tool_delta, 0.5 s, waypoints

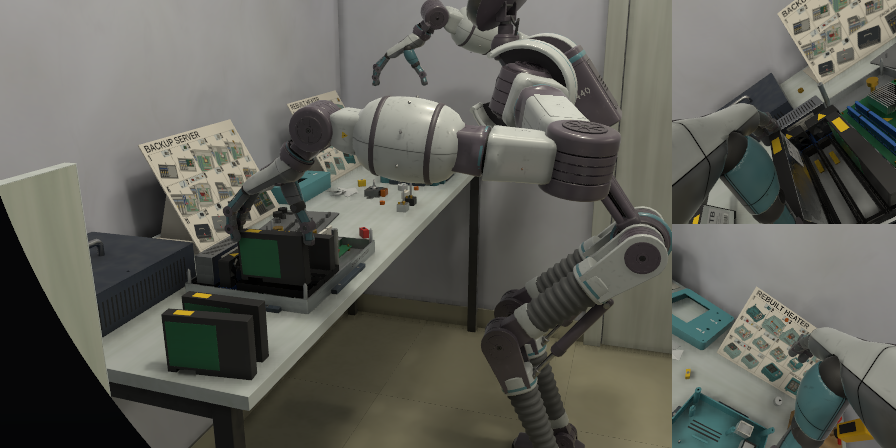R 209 230 2392, 0 100 0, -92 0 39, 119, tips 21 -28 143, 30 144 145, 6 145 145. L -139 406 1282, -1 100 0, 92 1 -39, 119, tips 22 20 148, 32 -142 147, 5 -130 152. Base. Camera 1325, -1 29 96, 100 4 0

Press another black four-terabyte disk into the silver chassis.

R499499501t500500500m500499501 L498503499502499499500t499489502i494524507m504501500 B500500500
